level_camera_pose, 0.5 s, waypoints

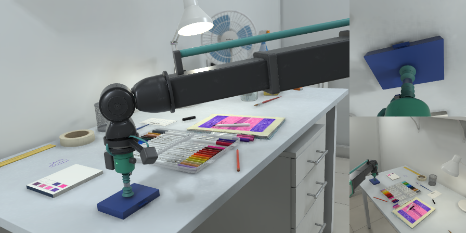R -122 326 678, 0 100 0, -59 0 -81, 40. Camera 346, -2 24 97, 100 8 0
R470582420500600500441500419040

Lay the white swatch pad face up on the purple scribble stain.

R456572431500600500441500419040
